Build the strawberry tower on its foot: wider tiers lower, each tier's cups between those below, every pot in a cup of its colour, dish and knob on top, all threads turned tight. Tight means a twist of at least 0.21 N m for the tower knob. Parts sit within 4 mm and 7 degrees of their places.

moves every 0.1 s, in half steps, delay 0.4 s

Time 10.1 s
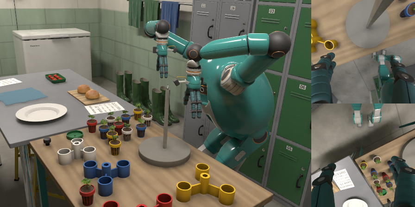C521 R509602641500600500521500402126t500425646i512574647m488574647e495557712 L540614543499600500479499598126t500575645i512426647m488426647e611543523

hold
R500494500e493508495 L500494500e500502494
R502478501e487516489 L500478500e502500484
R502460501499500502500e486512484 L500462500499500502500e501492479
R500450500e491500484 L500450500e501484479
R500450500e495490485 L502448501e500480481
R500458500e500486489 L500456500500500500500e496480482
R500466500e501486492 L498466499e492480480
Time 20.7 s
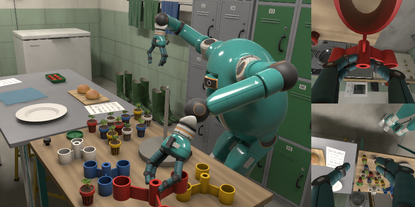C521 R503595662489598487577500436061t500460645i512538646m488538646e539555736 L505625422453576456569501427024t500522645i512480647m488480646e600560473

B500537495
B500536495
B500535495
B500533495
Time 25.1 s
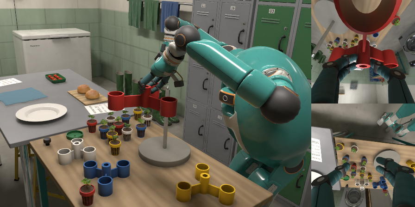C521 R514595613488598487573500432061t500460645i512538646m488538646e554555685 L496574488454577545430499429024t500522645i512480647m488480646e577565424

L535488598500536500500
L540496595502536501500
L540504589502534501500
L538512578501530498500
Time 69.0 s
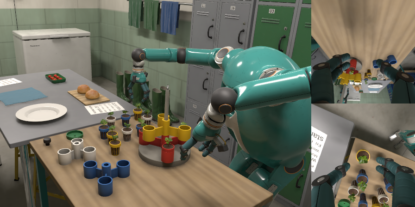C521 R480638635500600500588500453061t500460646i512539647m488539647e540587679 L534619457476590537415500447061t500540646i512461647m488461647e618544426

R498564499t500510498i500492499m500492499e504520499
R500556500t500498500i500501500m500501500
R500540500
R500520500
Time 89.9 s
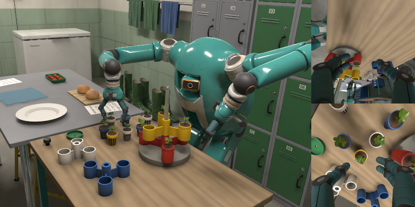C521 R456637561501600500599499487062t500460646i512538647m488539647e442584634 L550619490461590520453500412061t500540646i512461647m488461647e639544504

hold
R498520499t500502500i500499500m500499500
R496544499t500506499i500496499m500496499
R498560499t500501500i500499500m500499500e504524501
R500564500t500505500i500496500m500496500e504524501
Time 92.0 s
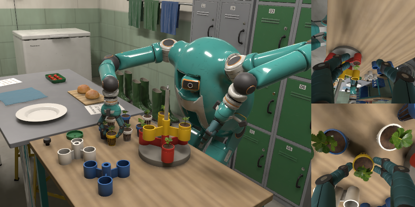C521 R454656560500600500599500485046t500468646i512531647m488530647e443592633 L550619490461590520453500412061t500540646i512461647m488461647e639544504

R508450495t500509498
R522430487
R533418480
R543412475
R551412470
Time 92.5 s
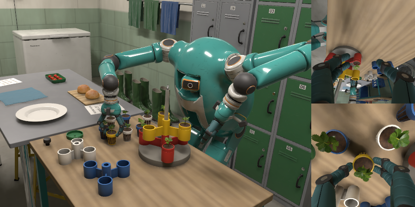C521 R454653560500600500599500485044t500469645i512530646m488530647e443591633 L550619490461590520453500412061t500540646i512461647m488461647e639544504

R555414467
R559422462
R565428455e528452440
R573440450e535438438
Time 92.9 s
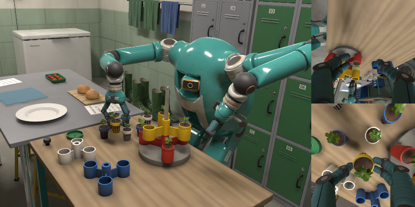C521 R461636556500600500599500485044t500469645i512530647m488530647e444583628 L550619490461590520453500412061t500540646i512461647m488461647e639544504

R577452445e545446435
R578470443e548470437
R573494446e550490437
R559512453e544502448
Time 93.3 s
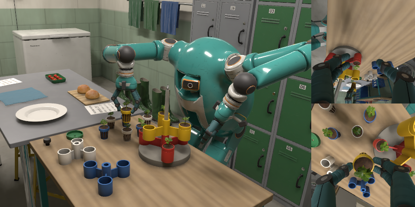C521 R474619548500600500599500485044t500469645i512530647m488530647e449574616 L550619490461590520453500412061t500540646i512461647m488461647e639544504

R543514463e534504464
R525514477
R510506491
R503502499
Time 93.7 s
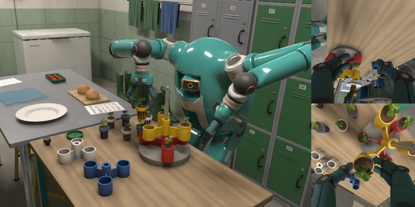C521 R490612536500600500599500485044t500469645i512530647m488530647e459566602 L550620490461590521453500412061t500540646i512461647m488461647e639545504

hold
hold
hold
R498518499
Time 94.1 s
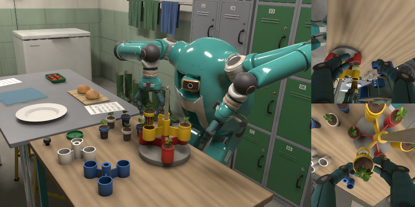C521 R497615530500600500599500484044t500469645i512530647m488530647e465567596 L550619490461590520453500412061t500540646i512461647m488461647e639544505

R498536499
R498550499
R501552498498500499500
R500544500
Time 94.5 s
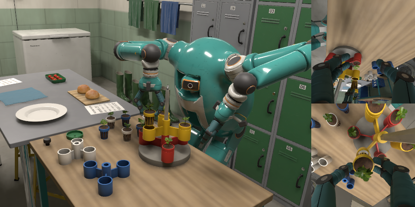C521 R497615530500600500599500485044t500469645i512530647m488530647e465567596 L550619490461590520453500412061t500540646i512461647m488461647e639544504

R500532500
R500518500
hold
hold
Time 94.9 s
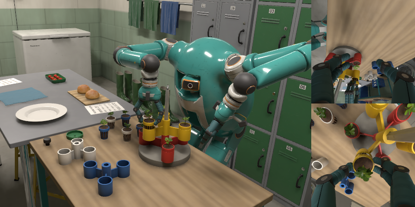C521 R497626530500600499599500485044t500469645i512530647m488530647e464573596 L550619490461590520453500412061t500540646i512461647m488461647e639544504

Rt500507499i500494499m500495499
Rt500502500i500498500m500498500
Rt500499500i500501500m500501500
R500496500t500498500i500502500m500502500
R500482500t500497500i500504500m500504500
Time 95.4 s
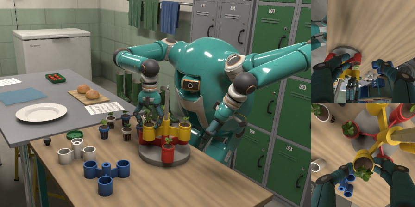C521 R497629530500600499599500485044t500469645i512530647m488530647e464576597 L550619490461590520453500412061t500540646i512461647m488461647e639544504

R499464497498502499500t500496500i500504500m500504500
R495450483491506501500t500496500i500505500m500505500
R491448465484512503500i500503500
R479466441479518505500e512474490
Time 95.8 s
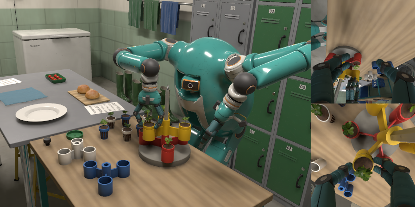C521 R497628530500600499599500485048t500467646i512532647m488532647e464575597 L550619490461590520453500412061t500540646i512461647m488461647e639544504

R463494425478520507500t500499500e518488485
R451518423476520506500e516508485
R443536428476520508500e510522491
R437550439475520510500e501530496
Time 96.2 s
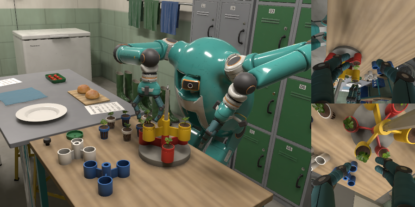C521 R495618524498600491598500478057t500463646i512536647m488536647e464571596 L550619490461590520453500412061t500540646i512461647m488461647e639544504

R434556446475520510500
R430556451477520511500
R431554456477520511500
R436552460479518511500
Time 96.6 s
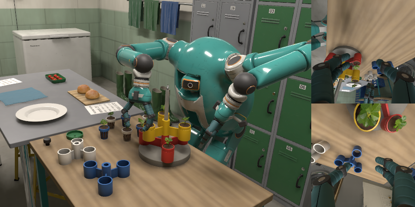C521 R482624506489596473593500462057t500462646i512537647m488537647e468573593 L550620490461590520453500412061t500540646i512461647m488461647e639544504

R441544464483516513500
R455532471486512510500
R469524480489508507500
R483512489
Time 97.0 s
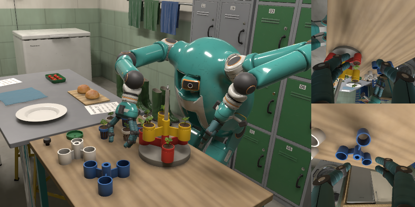C521 R469634497478590461587500451057t500462646i512537647m488537647e468579593 L550619490461590520453500412061t500540646i512461647m488461647e639544504

R495504496497502501500
hold
hold
hold
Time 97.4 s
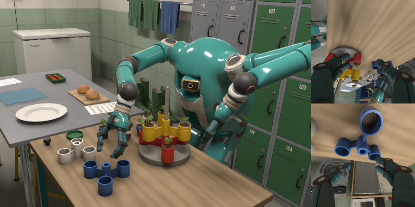C521 R460640491470584455583500444057t500462646i512537647m488537647e471584591 L550619490461590520453500412061t500540646i512461647m488461647e639544504

R498518499t500505500i500495500m500495500
R499536497
R501548498t500505500i500495500m500495500
R500548500502500501500t500505500i500495500m500495500
R500544500t500503499i500498499m500498499
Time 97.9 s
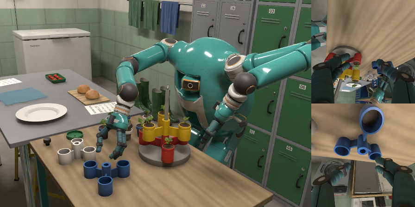C521 R459640491469584455582500443057t500462646i512537647m488537647e471584591 L550619490461590520453500412061t500540646i512461647m488461647e639544504

R500534500t500506499i500495499m500495499
R502518501t500502500i500498500m500499500
Rt500504500i500497500m500497500
Rt500499500i500500501m500500501
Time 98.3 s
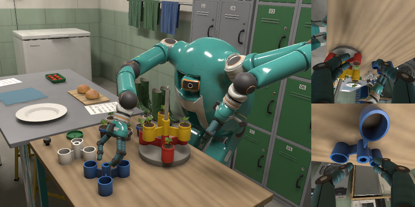C521 R459649490469584455582500443046t500468646i512531647m488531647e474589590 L550619490461590520453500412061t500540646i512461647m488461647e639544504

Rt500499500
Rt500503500i500496500m500496500
Ri500494500m500494500
Ri500494500
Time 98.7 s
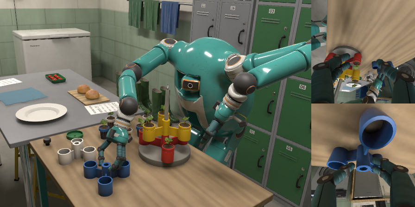C521 R459654490469584455582500443038t500473645i512527646m488528646e475592590 L550619490461590520453500412061t500540646i512461647m488461647e639544504

Rt500504501i500494500m500495500
Rt500504501i500494500m500495500
Rt500505500i500497500m500495500
Rt500500499i500499500m500498500
Rt500507497i500493497m500495498
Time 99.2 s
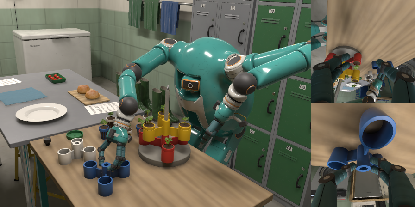C521 R459654490469584455582500443031t500475645i512523647m488524647e475592590 L550619490461590520453500412061t500540646i512461647m488461647e639544504

Rt500514495i500488496m500490496
Rt500519493i500485495m500487495
R501496498
R501482498500498500500e496484501
R500464500500494500500e485474505
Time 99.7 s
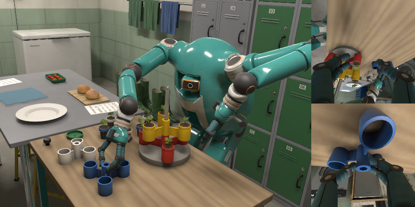C521 R459654490469584455582500443025t500477645i512520647m488520647e475592590 L550619490461590520453500412061t500540646i512461647m488461647e639544504

R503444503498482499500e468470518
R512432509498470499500e456466527
R519424513500460500500
R528420517500456500500
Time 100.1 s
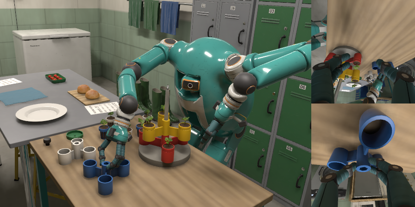C521 R459651490470584455583500444023t500479645i512519647m488519646e475591590 L550619490461590520453500412061t500540646i512461647m488461647e639544504

R534420519500454500500
R535422521500454500500
R536424524500456500500
R539424527501456498500
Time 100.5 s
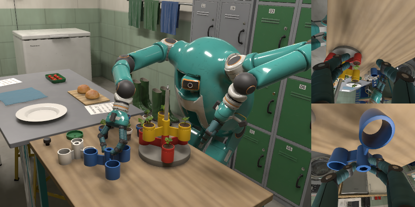C521 R463637492481584449594500466023t500479645i512519647m488519646e466583595 L550619490461590520453500412061t500540646i512461647m488461647e639544504

R540428529501454498500
R540428529498454499500e485470518
R540428531498454499500
R539430533500454500500
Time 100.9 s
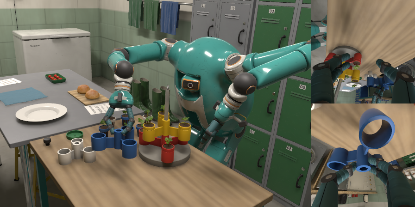C521 R471620497499584446600501499023t500479645i512519647m488519646e459577601 L550619490461590521453500412061t500540646i512461647m488461647e639544504

R540432536501454498500
R540432536501454498500
R540434538500456500500
R541434540500456500500
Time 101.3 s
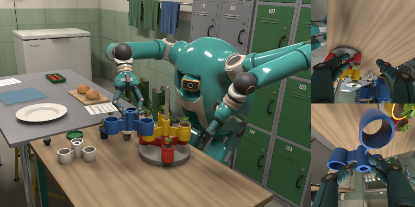C521 R481604504518584448594500533023t500479645i512519647m488519646e456571606 L550619490461590520453500412061t500540646i512461647m488461647e639544504

R542436543500454500500
R542438543500454500500e510470495
R542442547500454500500e510468495
R543446552500456500500
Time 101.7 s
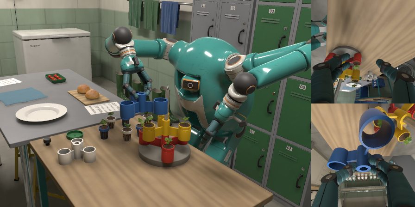C521 R490589513534584457578500563023t500479645i512519647m488519646e456566606 L550619490461590520453500412061t500540646i512461647m488461647e639544504

R546454555501456498500
R547462558500456500500
R547478558500458500500
R544492554500462500500
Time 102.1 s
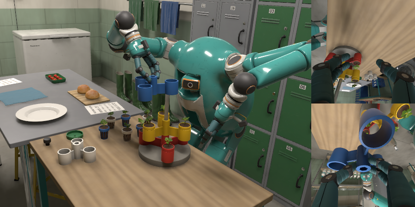C521 R499576523546584472552501586023t500479645i512519647m488519646e457560605 L550619490461590520453500412061t500540646i512461647m488461647e639544504

R532506541500470500500e498506499
R521510529501480498500
R510508514503490499500
hold
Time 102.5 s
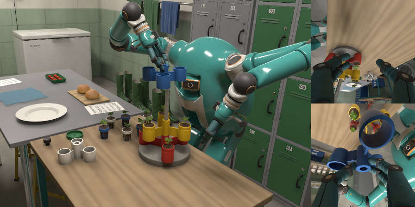C521 R510569536553584488522501598023t500479645i512519647m488519646e459558604 L550619490461590520453500412061t500540646i512461647m488461647e639544504

hold
R500500500500500500500
hold
hold
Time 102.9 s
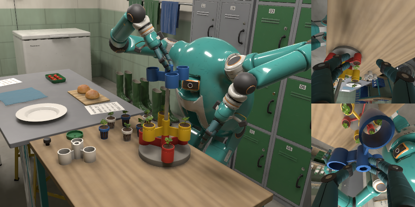C521 R514571542554584495509500600023t500479645i512519647m488519646e458559604 L550619490461590520453500412061t500540646i512461647m488461647e639544504

hold
R499506502501502504500
R497512501499504508500
R499520502500504506500
R499530502
R498534499
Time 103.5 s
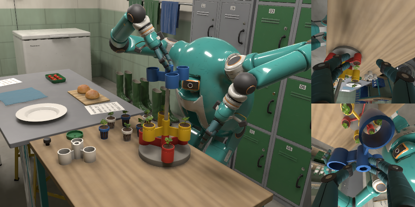C521 R514571542554584495509500600023t500479645i512519647m488519646e458559604 L550619490461590520453500412061t500540646i512461647m488461647e639544504

R500534500
R502534501
R500536500499500502500
R500548500e491522507
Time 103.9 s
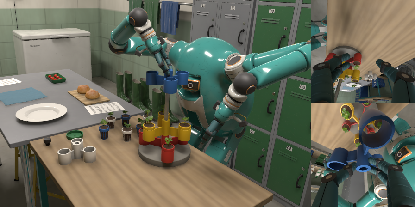C521 R514578542551586494511500599023t500479645i512519647m488519646e457562605 L550619490461590520453500412061t500540646i512461647m488461647e639544504

R500562500e490532509
R498580499e490548511
R500588500e491554512
R500586500e491552512
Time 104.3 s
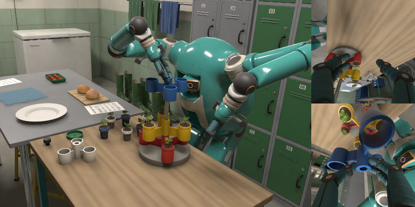C521 R514585542550586494511500599023t500479645i512519647m488519646e456566606 L550619490461590520453500412061t500540646i512461647m488461647e639544504

R500570500e495540509
R498552499
R501532498
R500518500
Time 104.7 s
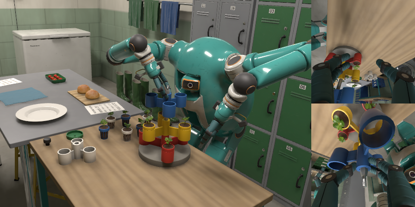C521 R514603542550586495511500599023t500479645i512519647m488519646e454576608 L550619490461590520453500412061t500540646i512461647m488461647e639544504

hold
hold
hold
hold
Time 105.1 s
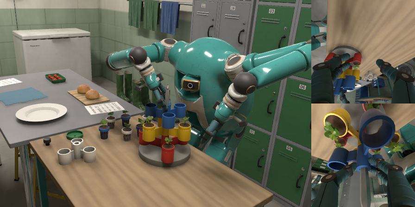C521 R514613542550586495511500599023t500479645i512519647m488519646e453583609 L550619490461590520453500412061t500540646i512461647m488461647e639544505

R500502500t500509497i500493498m500493498
Rt500499500i500499500m500499500
Rt500498500i500502500m500501500
R498498499t500498500i500503500m500503500
R492486499t500497500i500504500m500504500
R480472501499504502500t500493500i500509500m500508500
R464464510500512506500t500485500i500516500m500517500
R451464518503520510500i500515500
R437478528504528512500t500491500m500510500
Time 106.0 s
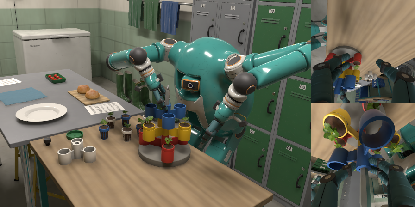C521 R514613542550586494511500599028t500476645i512521647m488521647e453583610 L550619490461590520453500412061t500540646i512461647m488461647e639544504

R426496535503530514500e467476561
R422510538505532515500
R424518539507532515500
R426526539508530513500
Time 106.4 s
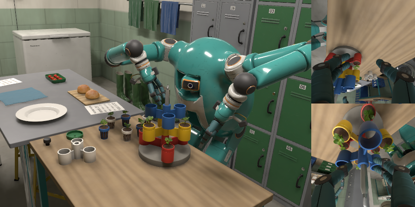C521 R506606544546588491519500598054t500464645i512534647m488535647e450578614 L550619490461590520453500412061t500540646i512461647m488461647e639544504

R427530537508530513500
R429534538508532513500
R429538536510532512500
R432540535510532512500e492498546
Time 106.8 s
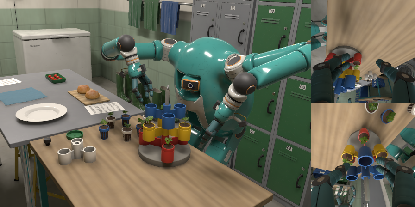C521 R490608552533593484542500591061t500460645i512539647m488539647e444575627 L550619490461590520453500412061t500540646i512461647m488461647e639544504

R432542535510532512500e493496542
R434544536511530510500
R435548534513530511500
R435546532513532511500
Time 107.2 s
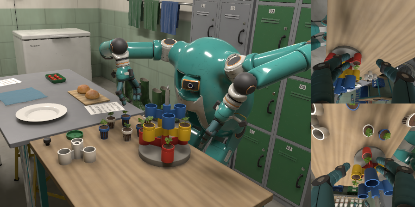C521 R473615560520597484562500578061t500460645i512539647m488539647e440576639 L550619490461590520453500412061t500540646i512461647m488461647e639544504

R438550531512532509500
R443548528512528507500
R451546525512524507500
R464536517509520505500
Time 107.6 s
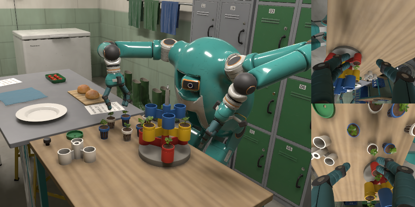C521 R458625568509599489579500561061t500460645i512539647m488539647e439576647 L550619490461590520453500412061t500540646i512461647m488461647e639544504

R477528511505514504500
R490516505504508501500
hold
hold
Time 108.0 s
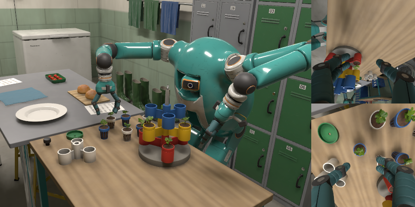C521 R446635575502600497590500543061t500460645i512539647m488539647e439579650 L550619490461590520453500412061t500540646i512461647m488461647e639544504

hold
R500500500
hold
hold
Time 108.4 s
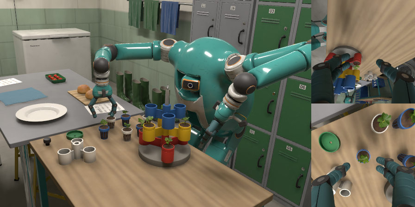C521 R442639576500600500593500536061t500460645i512539647m488539647e439581650 L550619490461590520453500412061t500540646i512461647m488461647e639544504

R500520500t500502500i500498500m500498500
R501542498t500508499i500494499m500494499
R501558498t500503500i500498500m500498500
R500562500499500502500t500509499i500493499m500493499
R500554500t500498500i500501500m500501500
R500538500m500501500e503512499
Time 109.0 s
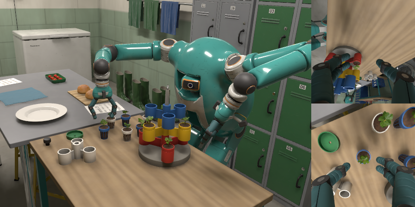C521 R442642576500600500593500536060t500461645i512538647m488538647e439581650 L550619490461590520453500412061t500540646i512461647m488461647e639544504

R500520500
hold
hold
hold
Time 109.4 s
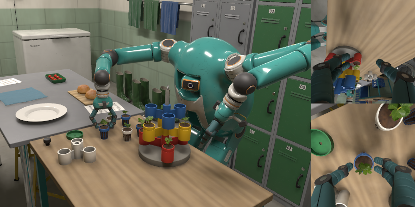C521 R443654576500600500593500536051t500466645i512534646m488534646e440588650 L550619490461590520453500412061t500540646i512461647m488461647e639544504

Rt500504500i500496500m500496500
R500500500i500495500m500495500
Rt500504500
Rt500504500i500495500m500495500
Rt500504500i500495500m500495500
Rt500499500i500495500m500500501
